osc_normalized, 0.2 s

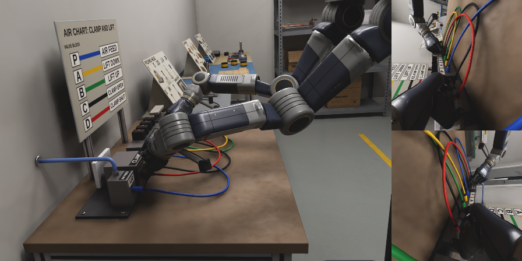R 692 -99 891, 69 4 -73, -3 100 3, 2, tips 18 34 106, 19 58 109, 6 45 62, -10 43 56, -22 42 51. L 688 207 891, 66 -4 -75, 2 100 -4, 3, tips 18 -34 107, 18 -57 110, 7 -45 63, -11 -43 55, -22 -42 50. Base. Camera 425 1006 1282, 14 -94 -32, -99 -11 -9

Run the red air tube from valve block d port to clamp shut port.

[0.003, -0.002, 0.005, 0.000, 0.000, 0.000, 0.89, -0.006, -0.044, 0.019, -0.008, 0.047, 0.019, 0.000, 0.000, 0.000, 0.000, 0.000, 0.000, 0.000, 0.000, 0.000, 0.002, 0.000, 0.002, 0.000, 0.000, 0.000, 0.89, -0.003, 0.048, 0.022, -0.007, -0.050, 0.019, 0.000, 0.000, 0.000, 0.000, 0.000, 0.000, 0.000, 0.000, 0.000, -0.004, 0.000, 0.000]
